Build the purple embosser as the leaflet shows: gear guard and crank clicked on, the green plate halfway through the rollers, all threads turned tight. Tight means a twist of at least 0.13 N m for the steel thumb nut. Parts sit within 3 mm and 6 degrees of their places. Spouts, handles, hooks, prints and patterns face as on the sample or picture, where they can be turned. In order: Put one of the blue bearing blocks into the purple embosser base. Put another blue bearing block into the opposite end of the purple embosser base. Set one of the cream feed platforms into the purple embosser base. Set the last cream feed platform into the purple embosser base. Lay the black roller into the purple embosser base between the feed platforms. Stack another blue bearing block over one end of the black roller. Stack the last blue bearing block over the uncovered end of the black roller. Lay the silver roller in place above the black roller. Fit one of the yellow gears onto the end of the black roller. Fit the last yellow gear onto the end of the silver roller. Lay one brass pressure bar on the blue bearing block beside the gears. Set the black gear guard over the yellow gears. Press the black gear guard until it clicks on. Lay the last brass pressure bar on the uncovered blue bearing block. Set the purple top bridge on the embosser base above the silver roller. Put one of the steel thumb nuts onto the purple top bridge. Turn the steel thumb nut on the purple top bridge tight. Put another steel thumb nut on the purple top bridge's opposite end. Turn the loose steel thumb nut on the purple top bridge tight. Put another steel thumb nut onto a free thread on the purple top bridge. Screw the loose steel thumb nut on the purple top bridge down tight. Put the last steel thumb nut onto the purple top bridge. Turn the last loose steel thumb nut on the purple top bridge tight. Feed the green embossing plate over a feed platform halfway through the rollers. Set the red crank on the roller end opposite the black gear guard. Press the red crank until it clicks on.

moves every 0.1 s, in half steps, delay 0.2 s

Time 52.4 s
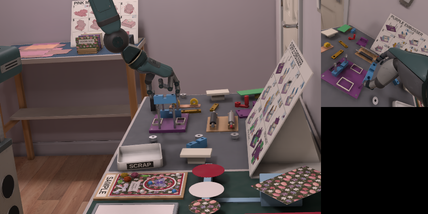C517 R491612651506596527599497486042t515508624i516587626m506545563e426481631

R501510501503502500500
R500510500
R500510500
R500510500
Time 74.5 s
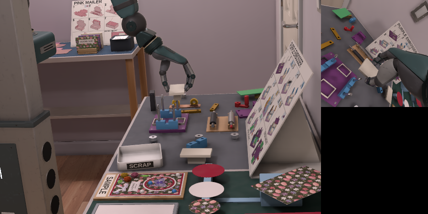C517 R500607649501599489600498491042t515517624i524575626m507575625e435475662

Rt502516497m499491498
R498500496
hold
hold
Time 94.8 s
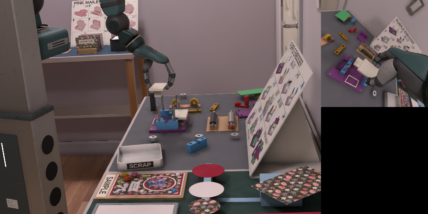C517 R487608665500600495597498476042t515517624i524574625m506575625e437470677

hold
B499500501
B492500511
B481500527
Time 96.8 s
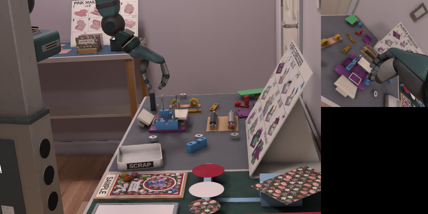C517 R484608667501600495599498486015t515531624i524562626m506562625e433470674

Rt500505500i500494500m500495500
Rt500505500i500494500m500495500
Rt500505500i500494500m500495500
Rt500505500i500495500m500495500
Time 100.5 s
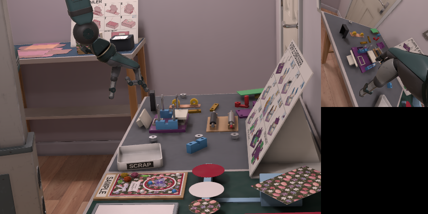C517 R463608650503600497592498538071t515488623i516604624m506544574e416470631

B488499509
R501500501 B494499500
B490499490
B479499478
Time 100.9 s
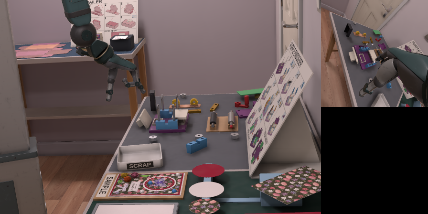C517 R462608646503600497590498545071t515488623i516604624m506544574e416470623

R501500496 B467500465
B457501452
R500500497 B449502444
B443503438
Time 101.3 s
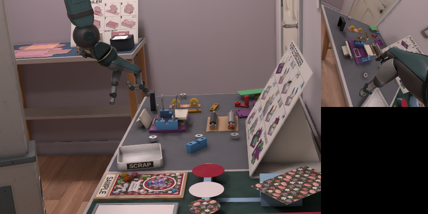C517 R468608629503600496592498538071t515488623i516604624m506544574e422470606

B438504432
B434504429
B433505430
B433505430
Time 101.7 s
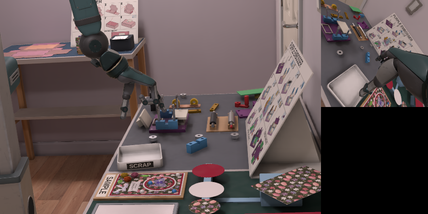C517 R478608585502600496598499521071t515488623i516604624m506544574e429470569

B436505434
B441504439
B447504446
B455503455
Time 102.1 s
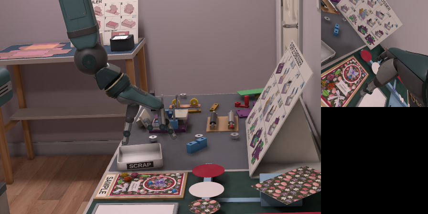C517 R480608541502600496600499503071t515488623i516604624m506544574e429470539

B464502466
B474502476
R500500503 B485501486
hold
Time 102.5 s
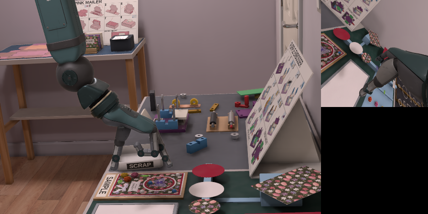C517 R476608505501600496599498489071t515488623i516604624m506544574e425470511

hold
hold
hold
hold
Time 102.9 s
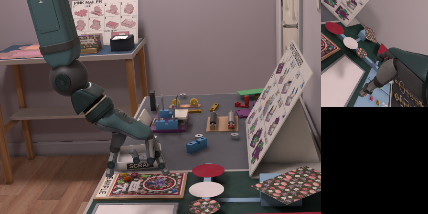C517 R475608500501600495599498487071t515488623i516604624m506544574e424470506

hold
hold
B500500500
hold
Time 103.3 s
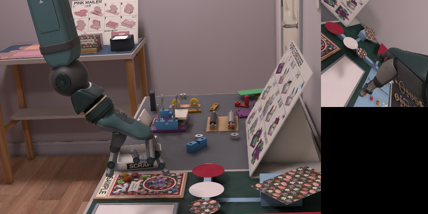C517 R475608499501600495599498486071t515488623i516604624m506544574e424470506

hold
R500500517500494500500t500506502i500497501
R500500538497488500500t500511503i500493502m500500499
R499502565497478500500t500507502i500497501m500499500
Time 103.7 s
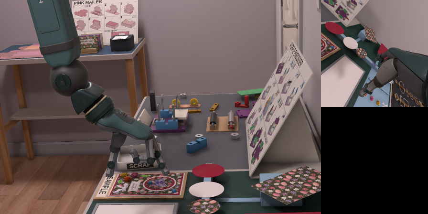C517 R475608499501600495599498486071t515488623i516604624m506544574e424470506

R498502589496470499500t500507501i500495501m500500499
R499504603496466499500t500509501i500494501m500500497
R497504610496464499500t500508501i500493501m500500497
R499502612496464499500t500493499i500505499m500500502
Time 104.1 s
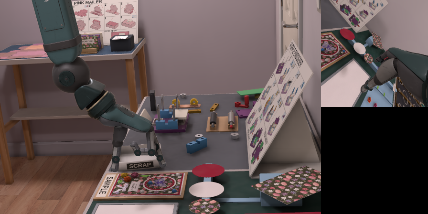C517 R475608515503600492600498505057t515498626i516597626m506543573e425471516

R499502615496464499500i499508498m500500503
R497502616497464497500
R497504616497464497500t500497499
R497502616497466497500
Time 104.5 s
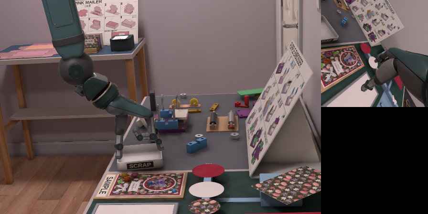C517 R475609535505599490596498528060t515496625i516599626m506543574e425471525

R496502615497466497500i500503499
R496502615497468497500
R496504615497468497500
R495504613496468496500
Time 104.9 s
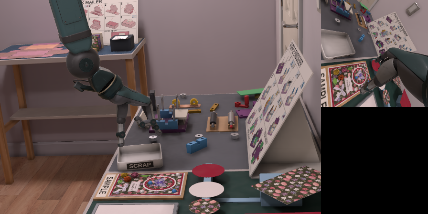C517 R474610561511599488584497555062t515493624i515597626m506543574e424474541

R496502612497470494500
R495502613498472496500
R495502613498474496500
R496502612498474496500
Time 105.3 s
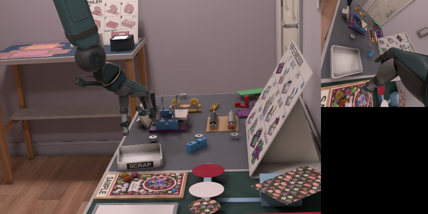C517 R475610584517598488569497572062t515493624i515597626m506543574e422477552

R494504610496474496500
R494502610497476494500
R493502612498476496500
R494504610498478496500
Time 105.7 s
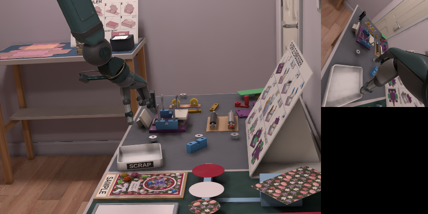C517 R474611608521597489553498585062t515493624i515597626m506543574e419483562

R494502610498478496500
R496502609500480494500
R496502609500480494500
R494502608498480493500
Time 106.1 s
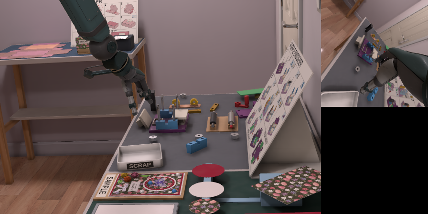C517 R474612632526596491539498592062t515493624i515597626m506543574e417490571

R494500608498482493500
R494500608498484496500
R494502602498484496500
R495512584500486494500
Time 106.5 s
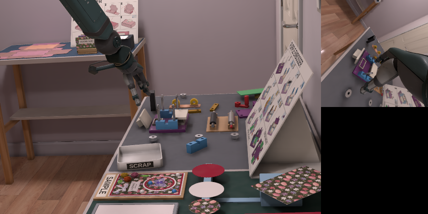C517 R474612655531595494525498597062t515493624i515597626m506543574e416501580

R497526561501490496500
R498548537
R498564517501498499500
R499558504
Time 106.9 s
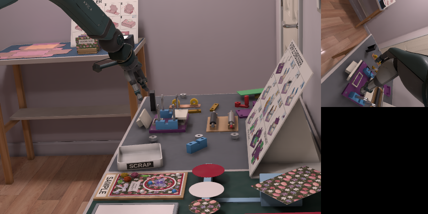C517 R473615670534594495517499599062t515493624i515597626m506543574e415511585

R499540501
R500520500
hold
hold
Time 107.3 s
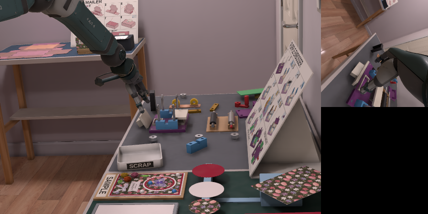C517 R473627672535594496516499599062t515493624i515597626m506543574e416523587

hold
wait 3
R500512500
R500522500
R500532500
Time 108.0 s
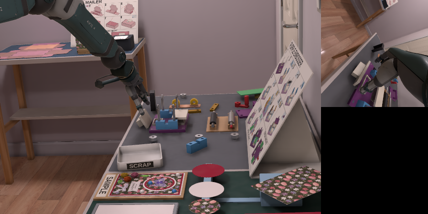C517 R473627672535594496516498599062t515493624i515597626m506543574e416524588

R501534501
R500530500
R500522500
Ri500504499
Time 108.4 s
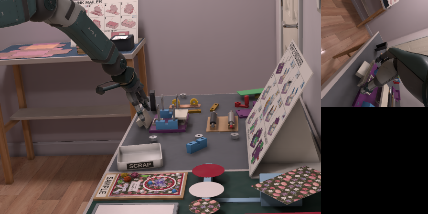C517 R473633672535594496516498599062t515493624i515597626m506543574e416529588

R500508500
Rt501502501i501503499
hold
Rt501503501
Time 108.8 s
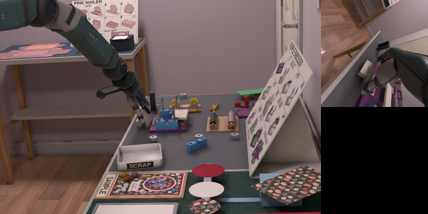C517 R474636673535594496516498599066t514491624i515601625m506543574e416531588

hold
Rt501509502i500495501m500500499
Rt501514503i500489503m500500497
Rt501520503i501482503
Ri501484503m500500497
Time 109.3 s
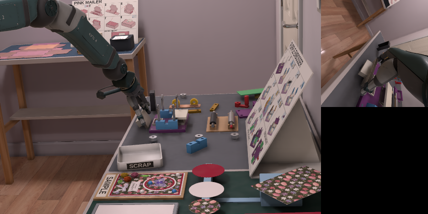C517 R474636673535594496516498599066t515491624i515601625m506543574e416531588

Rt501515501i501488501m500500497
Rt500508500i500494500m500500497
Rt499490498i499512497m500500504
Rt499489498i499512497
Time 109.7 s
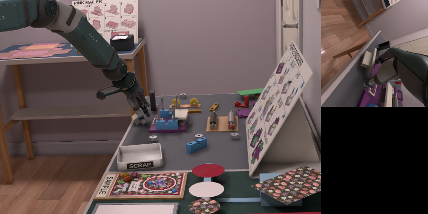C517 R474637673535594496516498599039t516510627i516584628m506544570e416531588

Rt500491498
Rt500498499i500501499
Rt500502500i500496500
Rt500503500i500495500
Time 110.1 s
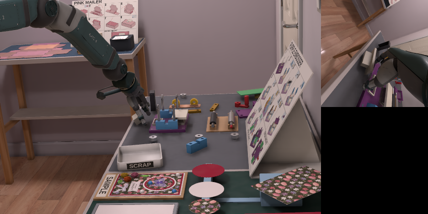C517 R474636673535594496516498599050t515502625i515593626m506543574e416531588

Rt500504500i500496500
Ri500496500
Rt500503500i500495500
Rt500503500
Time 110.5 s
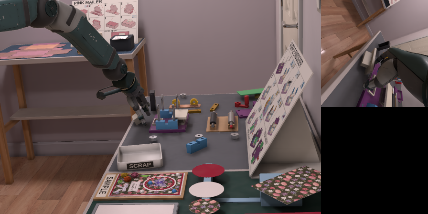C517 R474636673535594496516498599045t515506625i515588625m506544574e416531588

Ri500496500
Rt500503500i500495500
Rt500503500i500495500
Ri500495500
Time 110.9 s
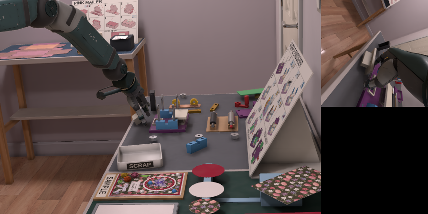C517 R474636673535594496516498599040t515508625i515583626m506544574e416531588

Rt500503500i500495500
Rt500503500i500495500
Rt500504500i500495500
Rt500504500i500495500
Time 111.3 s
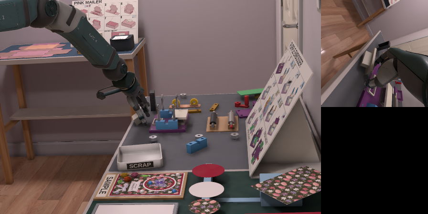C517 R474636673535594496516498599033t515512625i515577626m506544574e416531588

Rt500504500i500494500
Rt500505500i500494500
Rt500505500i500494500
Rt500505500i500494500
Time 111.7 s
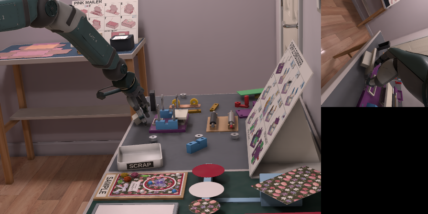C517 R474636673535594496516498599025t515517625i515570626m506544574e416531588

Rt500505500i500494500
Rt500506500i500494500
Rt500506500i500494500
Rt500506500i501494500
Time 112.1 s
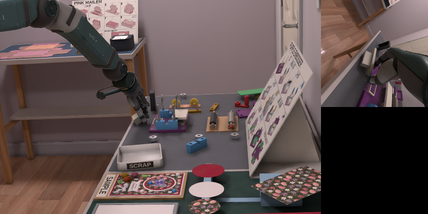C517 R474636673535594496516498599017t515522625i515564626m506544574e416531588

Rt500506500i501494500
Rt500506500i501494500
Rt500506500i501494500
Rt500506499i501495499
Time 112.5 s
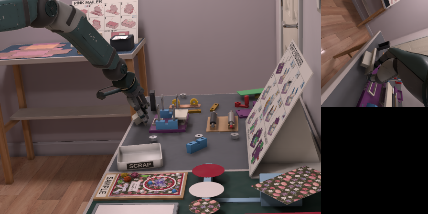C517 R474636673535594496516498599006t515529625i516557626m506544574e416531588

Rt500506499i500496499
Rt500506500
hold
Rt500504500
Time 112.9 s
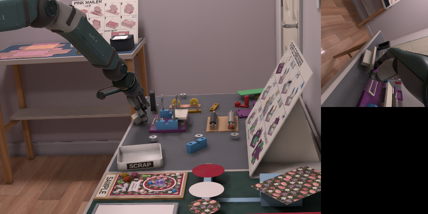C517 R474636673535594496516498599000t515535624i517551625m506544574e416531588

Rt500506500
Rt500506498i501495498m500500499
Rt501512496i502488496m500500497
Rt500505498i501494498
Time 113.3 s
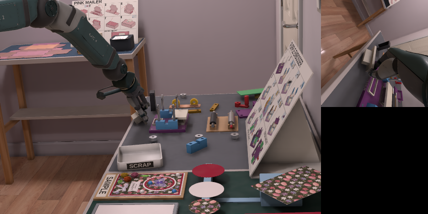C517 R474636673535594496516498599000t515539625i517552626m506544574e416531588

Rt500507498i501493498m500500497
R501490499t500499499i500501500m500500499
R501480499t500484501i498522503m500500502
R503470497t500473500i498530501m500500503
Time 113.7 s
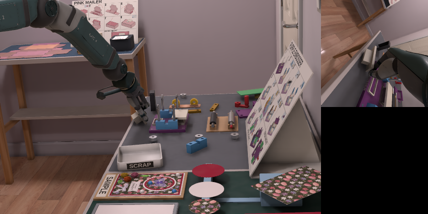C517 R474636673535594496516498599000t515539625i517549625m506544571e416531588

R503466497t500473500i498532500m500500503
R501464499499498499500i499521497
R497468500500496497500i500511498
R492480503501492493500
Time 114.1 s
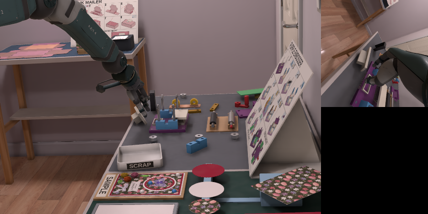C517 R474629672536593496515498599035t515512625i515581626m506544574e416524587

R483492506501488490500
R476498511501484487500
R472502512501482484500
R471504514501480482500
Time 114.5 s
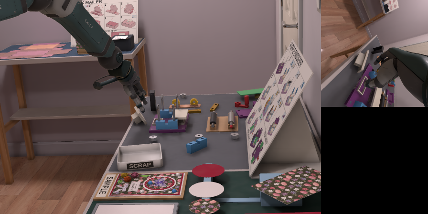C517 R472626673541591499509497600040t515509625i515585625m506544574e415521588

R469504515502478480500
R466504515501478479500
R468504514502480480500
R472504512502484483500
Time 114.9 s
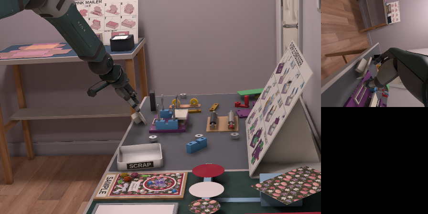C517 R465627677555583508491496599040t515509625i515585625m506544574e411520590

R475508512501486484500
R483518509500490489500
R489526506500494492500
R494526503500496497500
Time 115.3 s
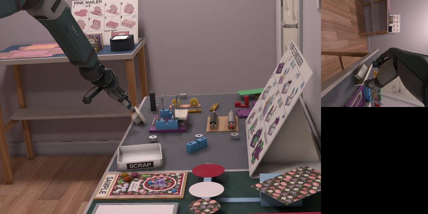C517 R460628680563576515480497598040t515509625i515585625m506544574e408521592

R497522500
R499514499500500500500
hold
hold
